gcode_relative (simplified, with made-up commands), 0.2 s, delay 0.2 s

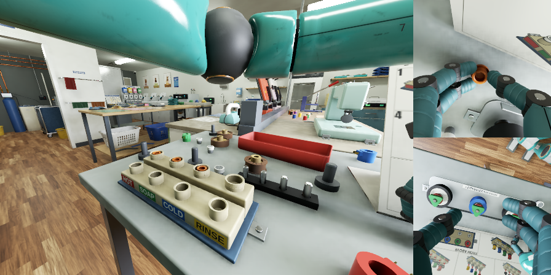R 361 -292 242, 1 0 -100, -52 86 0, 49, tips 0 -34 146, 12 33 147, -12 33 147. L 480 -47 25, -1 -2 -100, 55 -84 1, 12, tips 0 14 145, 12 -15 146, -12 -15 146. Base. Camera 172 68 186, 66 70 -28, 73 -68 0

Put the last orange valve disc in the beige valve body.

T1 G91 G1 X0.0 Y0.0 Z0.0 A0.0 B0.0 C0.0 S50.0
T2 G91 G1 X-12.0 Y19.7 Z35.6 A0.0 B0.0 C-10.8 S0.0
